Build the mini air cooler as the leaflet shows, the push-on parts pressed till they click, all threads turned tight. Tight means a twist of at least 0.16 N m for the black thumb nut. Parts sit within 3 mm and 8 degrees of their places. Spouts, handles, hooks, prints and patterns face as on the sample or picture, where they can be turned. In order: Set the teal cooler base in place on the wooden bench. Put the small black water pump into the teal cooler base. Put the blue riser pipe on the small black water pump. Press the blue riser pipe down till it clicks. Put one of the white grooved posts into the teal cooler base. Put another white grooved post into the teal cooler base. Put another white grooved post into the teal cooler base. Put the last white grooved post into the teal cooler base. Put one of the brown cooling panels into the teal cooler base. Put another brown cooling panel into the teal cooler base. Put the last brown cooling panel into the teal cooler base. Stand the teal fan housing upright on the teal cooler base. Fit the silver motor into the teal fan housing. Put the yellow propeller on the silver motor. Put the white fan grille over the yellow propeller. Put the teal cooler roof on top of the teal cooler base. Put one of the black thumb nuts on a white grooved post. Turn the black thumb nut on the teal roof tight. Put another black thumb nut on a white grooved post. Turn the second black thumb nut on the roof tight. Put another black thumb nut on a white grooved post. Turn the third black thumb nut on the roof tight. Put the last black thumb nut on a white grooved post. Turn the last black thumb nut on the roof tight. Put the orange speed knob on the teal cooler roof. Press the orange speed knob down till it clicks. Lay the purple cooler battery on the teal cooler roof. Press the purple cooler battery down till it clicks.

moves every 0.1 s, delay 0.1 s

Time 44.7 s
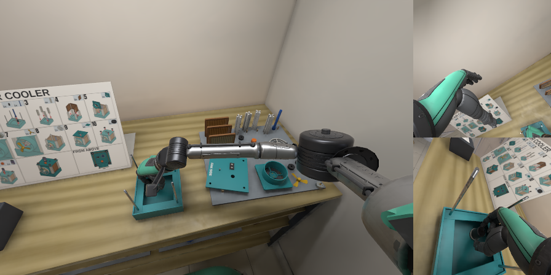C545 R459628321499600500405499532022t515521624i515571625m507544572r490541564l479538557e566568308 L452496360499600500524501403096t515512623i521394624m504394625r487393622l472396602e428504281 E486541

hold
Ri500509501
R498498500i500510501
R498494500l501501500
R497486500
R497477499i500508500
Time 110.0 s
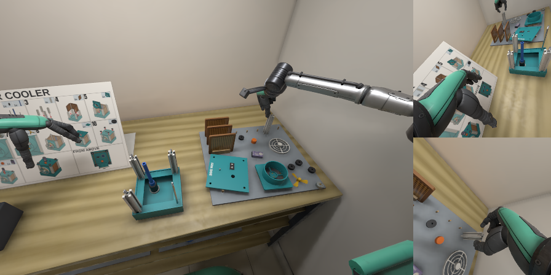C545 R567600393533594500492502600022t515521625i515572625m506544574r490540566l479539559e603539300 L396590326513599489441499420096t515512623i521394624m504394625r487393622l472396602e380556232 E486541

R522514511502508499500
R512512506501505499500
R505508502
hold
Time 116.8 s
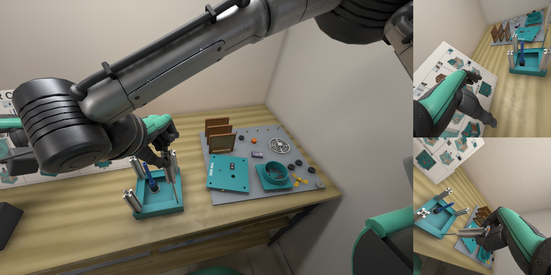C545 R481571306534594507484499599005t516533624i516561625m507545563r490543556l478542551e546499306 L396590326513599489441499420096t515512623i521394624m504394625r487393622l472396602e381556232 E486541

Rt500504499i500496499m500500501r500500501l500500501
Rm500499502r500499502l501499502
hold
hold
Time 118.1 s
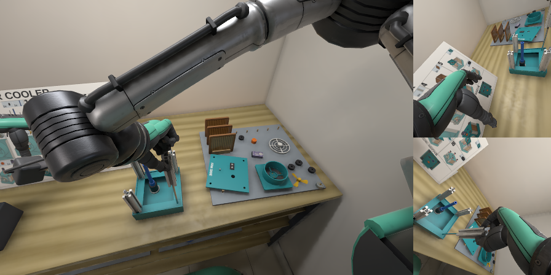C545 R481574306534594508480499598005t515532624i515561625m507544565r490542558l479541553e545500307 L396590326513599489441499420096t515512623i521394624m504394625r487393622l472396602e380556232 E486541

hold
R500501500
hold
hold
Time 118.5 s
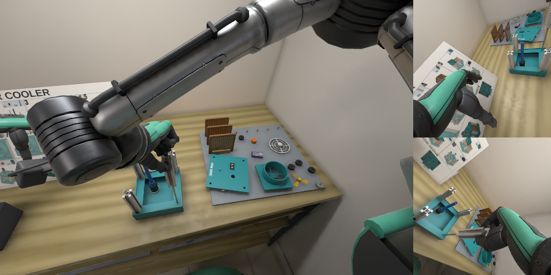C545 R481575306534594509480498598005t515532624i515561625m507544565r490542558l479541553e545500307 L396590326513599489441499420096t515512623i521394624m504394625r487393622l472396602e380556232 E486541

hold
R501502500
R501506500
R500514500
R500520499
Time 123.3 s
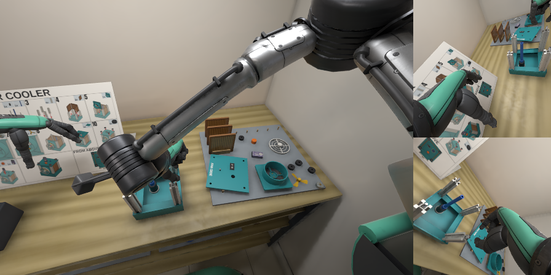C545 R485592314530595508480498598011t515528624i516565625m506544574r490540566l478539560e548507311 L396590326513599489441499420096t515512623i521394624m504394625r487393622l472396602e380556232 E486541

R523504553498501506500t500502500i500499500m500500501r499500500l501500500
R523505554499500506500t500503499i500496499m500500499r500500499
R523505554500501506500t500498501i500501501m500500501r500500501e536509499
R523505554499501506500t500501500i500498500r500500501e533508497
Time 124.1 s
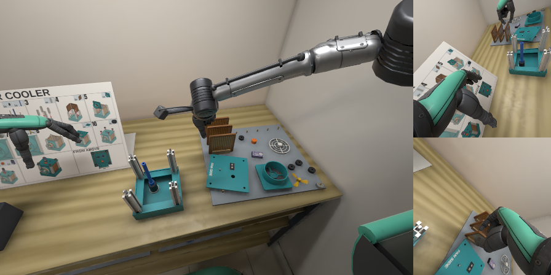C545 R502596356514599503482499598008t515530624i516563625m506544575r490540567l479539560e576513310 L396590326513599489441499420096t515512623i521394624m504394625r487393622l472396602e380556232 E486541

R523506553499501506500
R522507552499501507500
R520508548499501506500e501513503
R517511539500500505500e496512504
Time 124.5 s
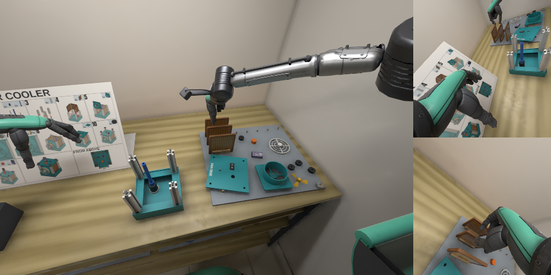C545 R511598378506600501483500599009t515530625i515563625m506544575r490540566l479539560e580520311 L396590326513599489441499420096t515512623i521394624m504394625r487393622l472396602e380556232 E486541

R511513528500500504500
R506513515
R501509506
R500504501
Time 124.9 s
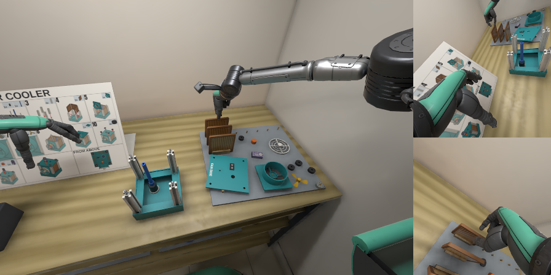C545 R516603390501600499483501599009t515530625i515563625m506544575r490540566l479539560e579525312 L396590326513599489441499420096t515512623i521394624m504394625r487393622l472396602e380556232 E486541

hold
hold
R499501500
R500503499
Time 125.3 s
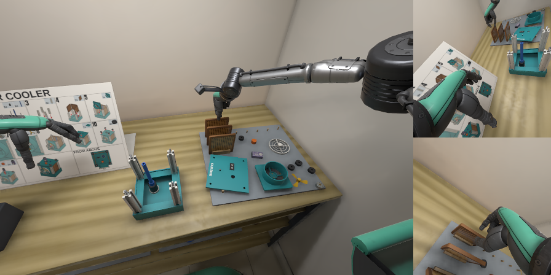C545 R516605391501600500483500599009t515530625i515563625m506544575r490540566l479539560e579525312 L396590326513599489441499420096t515512623i521394624m504394625r487393622l472396602e380556232 E486541

R499506499
R500509498
R500510499
R500510499
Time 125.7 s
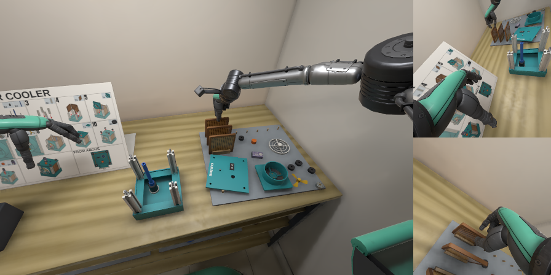C545 R516607390501600500483500599009t515530625i515563625m506544575r490540566l479539560e578526313 L396590326513599489441499420096t515512623i521394624m504394625r487393622l472396602e380556232 E486541

R500507499
R500504499
R500501500
hold
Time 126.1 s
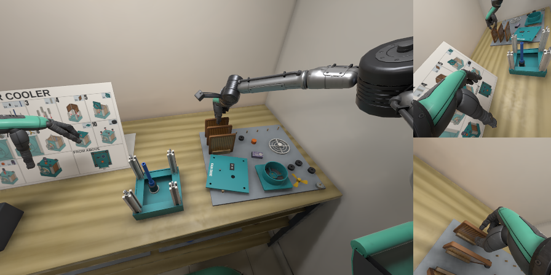C545 R516610390501600500483500599009t515530625i515563625m506544575r490540566l479539560e578528313 L396590326513599489441499420096t515512623i521394624m504394625r487393622l472396602e380556232 E486541

hold
Rt500504500i500498501
Rt500506500i501496501
Rt500506500i501495500
Rt500506500i501493500
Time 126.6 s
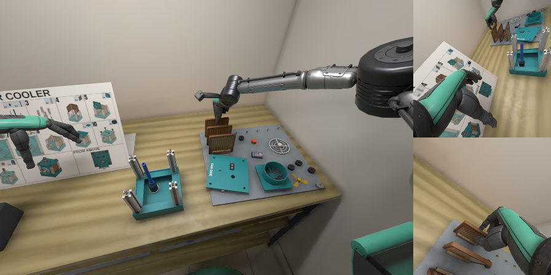C545 R516610390501600500483500599005t515533625i515562626m506544575r490540566l479539560e578528313 L396590326513599489441499420096t515512623i521394624m504394625r487393622l472396602e380556232 E486541

Rt500505500i501493500
Rt500505500i501493500
Rt500505498i500494497m500500499
Rt501511495i501489495m500500497r500500497l500500498
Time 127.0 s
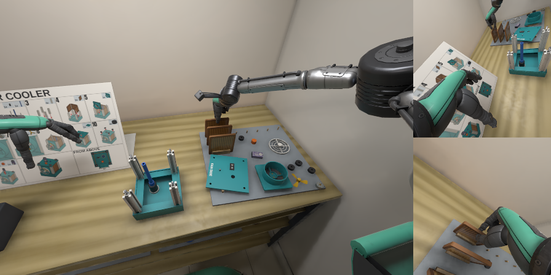C545 R516610390501600500483500599000t515537625i516557627m506544575r490540566l479539560e578528313 L396590326513599489441499420096t515512623i521394624m504394625r487393622l472396602e380556232 E486541

Rt501516493i502485493
R500494500i503486494m500500497r500500497l500500497
R500488499m500500497r500500497
R500483499t502514495m500500497r500500497l501501498
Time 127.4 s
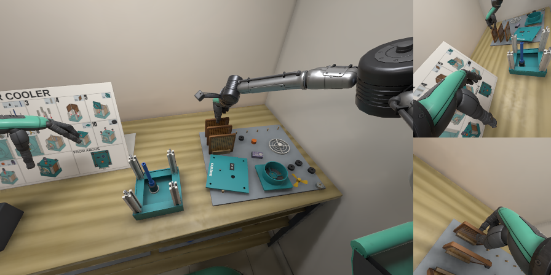C545 R516610390501600500483500599000t515538624i516555626m506544572r490540563l479539557e578528313 L396590326513599489441499420096t515512623i521394624m504394625r487393622l472396602e380556232 E486541

R500484499m500500497r500500497l501501498
R500490500
Rm500500497r500501497l500500498
hold
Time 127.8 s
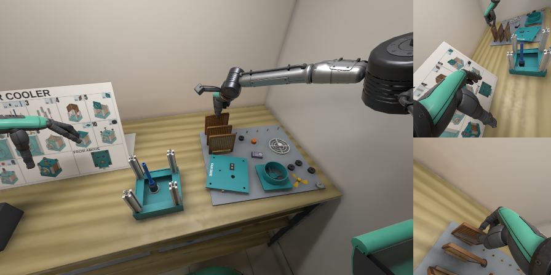C545 R516604390501600500483500599000t515538624i518556626m506544568r490540560l479540554e579526312 L396590326513599489441499420096t515512623i521394624m504394625r487393622l472396602e380556232 E486541

R500499500m500500497r500501498l500500498
hold
R502498500m500501497r499501499l500501498e499496500
R506498501
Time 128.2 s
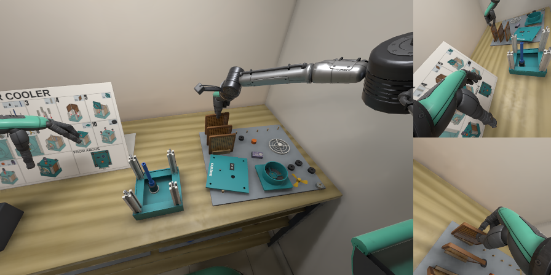C545 R516604390501600500483500599000t515538624i518556626m506544564r490541557l479540552e579525312 L396590326513599489441499420096t515512623i521394624m504394625r487393622l472396602e380556232 E486541

R513496504
R522495505r500501499
R531491508
R540488509
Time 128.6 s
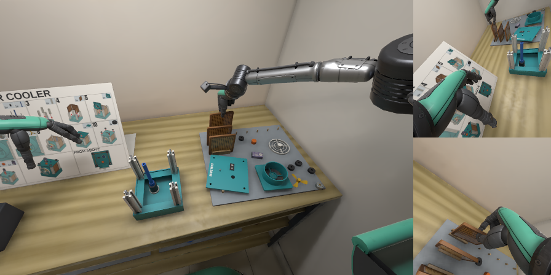C545 R522602392501600500483500599000t515538624i518556626m506545563r490542556l478541551e582525311 L396590326513599489441499420096t515512623i521394624m504394625r487393622l472396602e380556232 E486541

R545486510e524497489
R546485511e522496488
R542487510
R536488509
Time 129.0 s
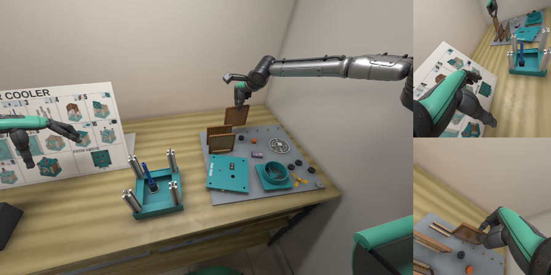C545 R540597396501600500483500599000t515538624i518556626m506545563r490542556l478541551e591524307 L396590326513599489441499420096t515512623i521394624m504394625r487393622l472396602e380557232 E486541

R527493506
R519495504
R510497502
R504498501t503514495r500501500
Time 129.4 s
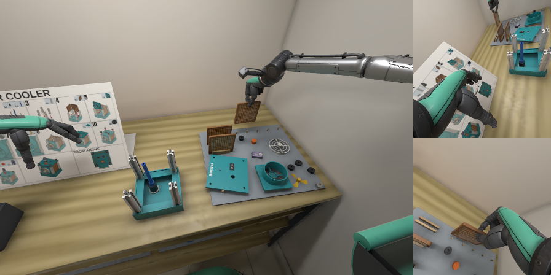C545 R549594398501600500483500599000t515538624i518556626m506545563r490542556l478541551e596524304 L396590326513599489441499420096t515512623i521394624m504394625r487393622l472396602e380556232 E486541

hold
hold
hold
B499500500
B491499500
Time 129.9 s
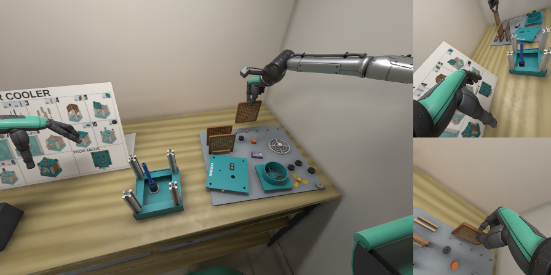C545 R550594398501600500483500599000t516538624i518556626m506545563r490543556l478541551e596524304 L396590326513599489441499420096t515512623i521394624m504394625r487393622l472396602e380556232 E486541

B476499499
B459498498
B449498497
L502495492 B446497497
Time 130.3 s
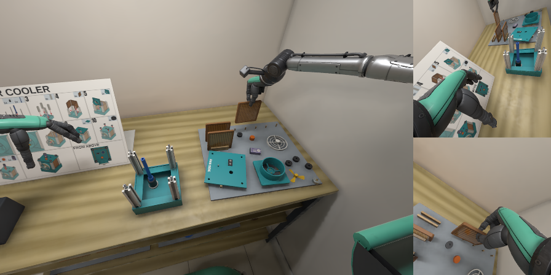C545 R550595397501600499483501599000t516538624i518556626m506545563r490543556l478541551e597524301 L396591325513598488441498420096t515512623i521394624m504394625r487393622l472396602e381556229 E486541

L501498497501500500500 B452497497
B465498498
L499503506 B484499499
hold
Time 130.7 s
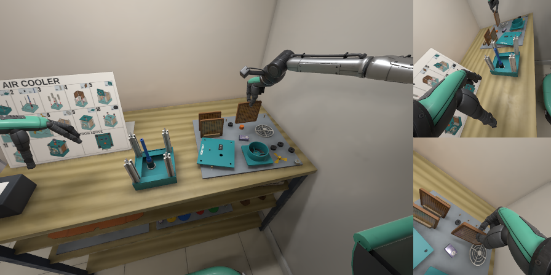C544 R550593399501600501483500599000t516538624i518556626m506545563r490543556l478541551e596525305 L396589327513599490441500420096t515512623i521394624m504394625r487393622l472396602e380557233 E486541

hold
hold
hold
hold
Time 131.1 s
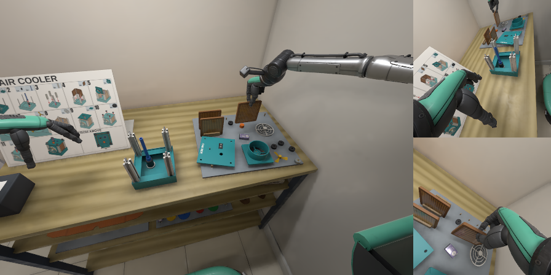C545 R550594398501600499483501599000t516538624i518556626m506545563r490543556l478541551e597524302 L396591325513599489441499420096t515512623i521394624m504394625r487393622l472396602e381556230 E486541

hold
hold
Rt504514495
hold
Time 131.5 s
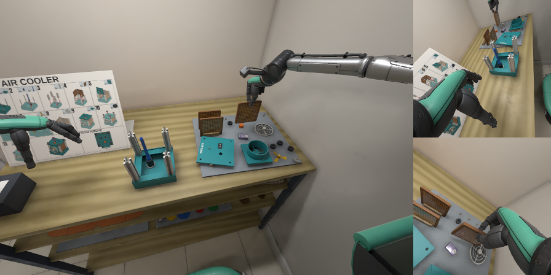C545 R550594398501600500483500599000t516538624i518556626m506545563r490543556l478541551e596524304 L396590326513599490441499420096t515512623i521394624m504394625r487393622l472396602e380556232 E486541

hold
R500494498
R498488498
R490480496
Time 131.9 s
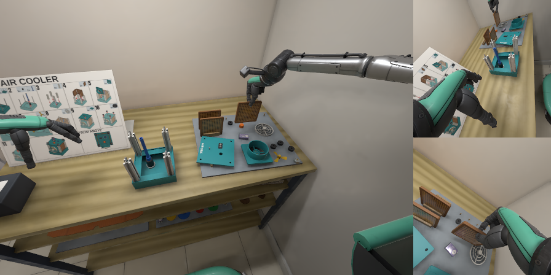C545 R550594398501600500483500599000t517538624i518556626m506545563r490543556l478541551e597524303 L396590326513599489441499420096t515512623i521394624m504394625r487393622l472396602e380556232 E486541

R481475493
R468472488
R459472483e489483503
R452474480501501499500
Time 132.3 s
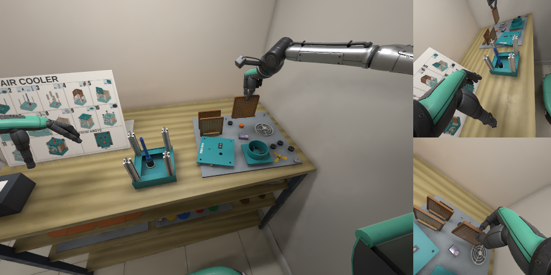C545 R543585396501600500483500599000t517538624i518556626m506545563r490543556l478541551e596521303 L396590326513599489441499420096t515512623i521394624m504394625r487393622l472396602e380556231 E486541

R450476480
R449477480
R449477480e476484507
R449477479e472482507
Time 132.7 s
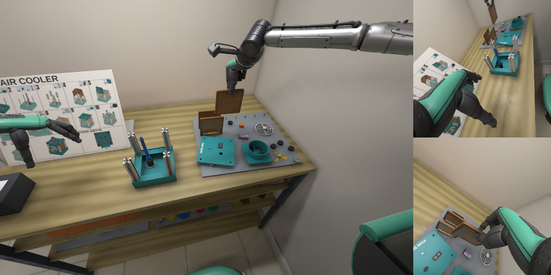C545 R524574388502600501484499599000t517538624i518556626m506545563r490543556l478541551e589514305 L396590326513599489441499420096t515512623i521394624m504394625r487393622l472396602e380556232 E486541

R448478478500500500500e470482506
R448482478501501500500
R447487479
R446491479
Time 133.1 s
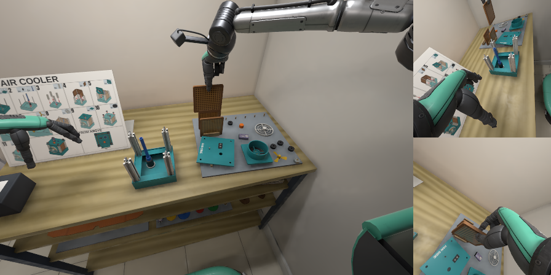C545 R503566379502600502485499599000t517538624i518556626m506545563r490543556l478541551e578508308 L396590326513599489441499420096t515512623i521394624m504394625r487393622l472396602e380556232 E486541

R446494478e458492505
R445497477e457492502
R445497477501501500500
R445497478
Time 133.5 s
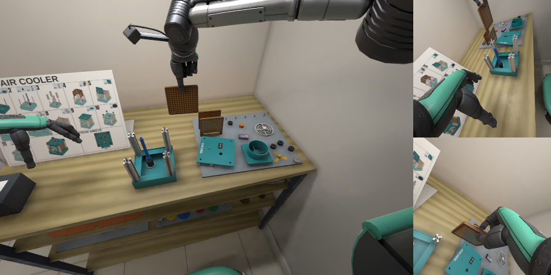C545 R484564372502600502486498599000t517538624i518556626m506545563r490543556l478541551e562504310 L396590326513599489441499420096t515512623i521394624m504394625r487393622l472396602e380556232 E486541

R446499478
R451505480501500500500e455502495
R459511483
R471519488
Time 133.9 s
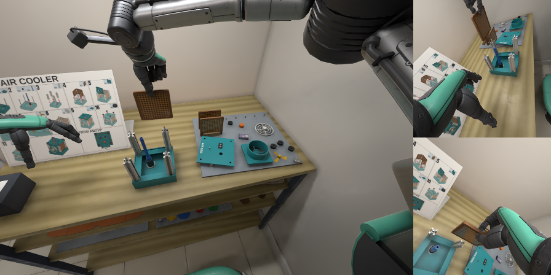C545 R460564362503600503487497599000t517538624i518556626m506545563r490543556l478541551e543505309 L396590326513599489441499420096t515512623i521394624m504394625r487393622l472396602e380556232 E486541

R483526493
R493524497
R498518499
R500509500
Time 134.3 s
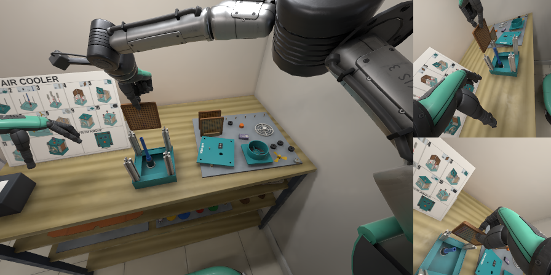C545 R451572359503600504486497599000t517538624i518556626m506545563r490543556l478541551e535509309 L396590326513599489441499420096t515512623i521394624m504394625r487393622l472396602e380556232 E486541

hold
hold
hold
R501499501500498500500
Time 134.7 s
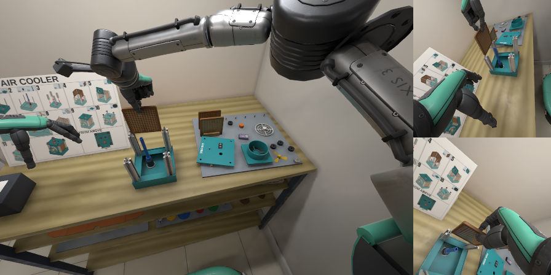C545 R451575359502600504486496599000t517538624i518556626m506545563r490543556l478541551e535511309 L396590326513599489441499420096t515512623i521394624m504394625r487393622l472396602e380556232 E486541

R502500501500496500500
R502500501500495499500
R502500501499495499500
hold
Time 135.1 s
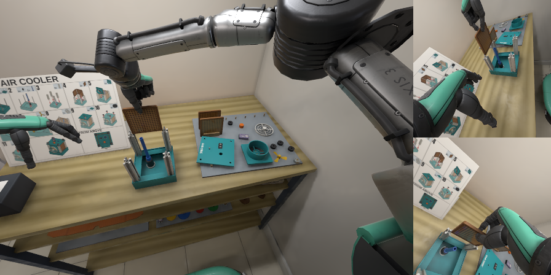C545 R451575359503600504481497598000t517538624i518556626m506545563r490543556l478541551e536511309 L396590326513599489441499420096t515512623i521394624m504394625r487393622l472396602e380556232 E486541

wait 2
R500500500
R500501500500499500500
R500502500
R500503500
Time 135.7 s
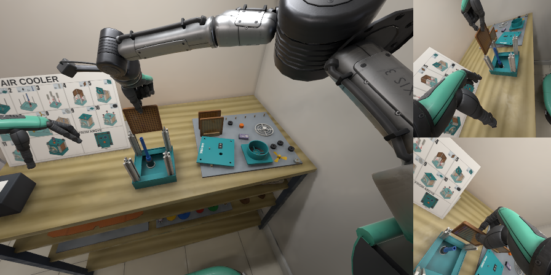C545 R452575359503600503479497598000t517538624i518556626m506545563r490543556l478541551e537511310 L396590326513599489441499420096t515512623i521394624m504394625r487393622l472396602e380556232 E486541

R500504500
R500504499
R501503499
R501502500
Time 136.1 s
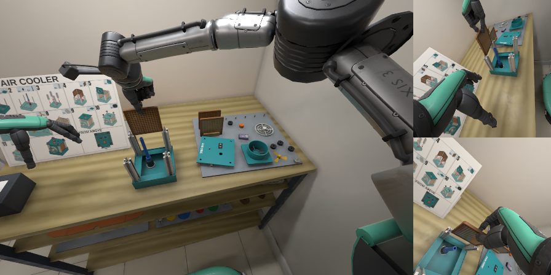C545 R452577360503600503479497598000t517538624i518556626m506545563r490543556l478541551e537512310 L396590326513599489441499420096t515512623i521394624m504394625r487393622l472396602e380556232 E486541

hold
R500500500
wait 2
R500502500
R500506500
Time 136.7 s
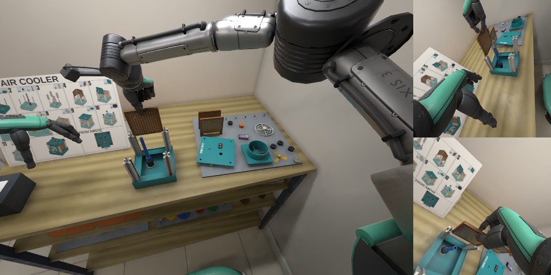C545 R452577359503600503479497598000t517538624i518556626m506545563r490543556l478541551e537512310 L396590326513599489441499420096t515512623i521394624m504394625r487393622l472396602e380556232 E486541

R500512500e499503500
R500516500e496503500
R500522500
R500525500
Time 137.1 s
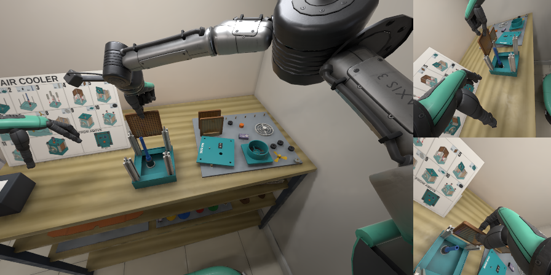C545 R452581359503600503479498598000t517538624i518556626m506545563r490543556l478541551e536513310 L396590326513599489441499420096t515512623i521394624m504394625r487393622l472396602e380556232 E486541

R500529499
R500528500501501501500
R500526500e499522505
R500524500
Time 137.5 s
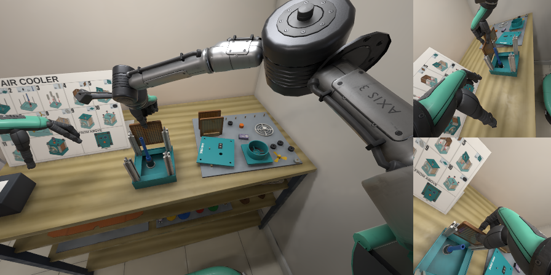C545 R451593359503600503479497598000t517538624i518556626m506545563r490543556l478541551e534518311 L396590326513599489441499420096t515512623i521394624m504394625r487393622l472396602e380556232 E486541

R501520500
R500516500
R500510500500500500500
R500507500
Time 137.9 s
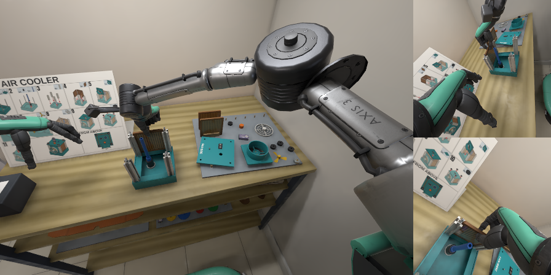C545 R451601360502600504479497598000t517538624i518556626m506545563r490543556l478541551e534525312 L396591326513599489441499420096t515512623i521394624m504394625r487393622l472396602e380557232 E486541

R501504500
Rt502514495
R500501500
R500501500
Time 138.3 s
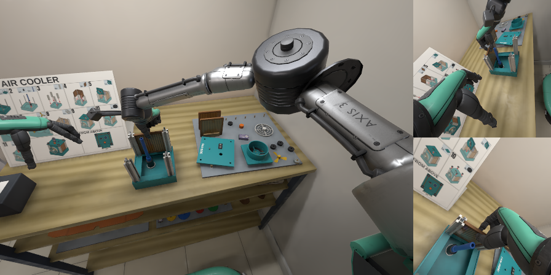C545 R451603360502600504479497598000t517538624i518556626m506545563r490543556l478541551e534527313 L396591326513599489441499420096t515512623i521394624m504394625r487393622l472396602e380557232 E486541

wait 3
Rt501507498i500493498
Rt501500500i500499500
Rt500499500i500501500
Rt500498500i500501500
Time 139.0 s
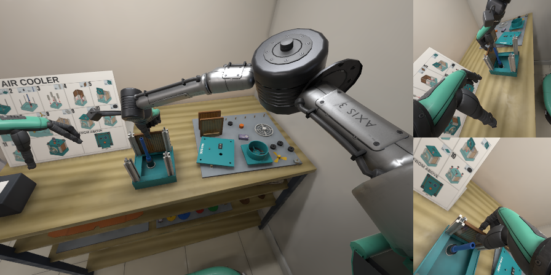C545 R451603360502600504479497598000t516537624i517557626m506545563r490543556l478541551e534527313 L396591326513599489441499420096t515512623i521394624m504394625r487393622l472396602e380557232 E486541

Rt500498500i500502500
Rt500497500i500503500
Rt500495500i499505500m500499504r500498503l500500502
Rt499496500r500499503l500499503
